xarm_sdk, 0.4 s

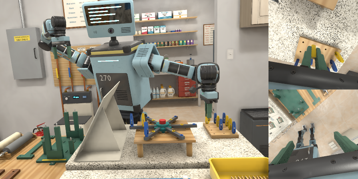R 325 -190 1317, 0 0 -100, 0 -100 0, 110. L 235 669 998, 0 0 -100, -85 -52 -1, 11. Base. Camera 1293 885 1336, -85 -50 -18, -50 86 -6
right.set_servo_cartesian([325.4, -190.3, 1316.8, 179.8, -0.1, 0.1])
right.set_gripper_position(850)
left.set_servo_cartesian([234.7, 669.5, 997.6, -179.7, 0.0, -58.7])
left.set_gripper_position(88)
base.move(0.0, 0.0, 0.0)

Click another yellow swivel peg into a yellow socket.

right.set_servo_cartesian([326.1, -190.5, 1316.8, 179.8, -0.1, 0.1])
left.set_servo_cartesian([326.8, 616.2, 1042.1, -179.7, -0.2, -41.2])
left.set_gripper_position(3)
base.move(0.1, -0.1, 0.0)
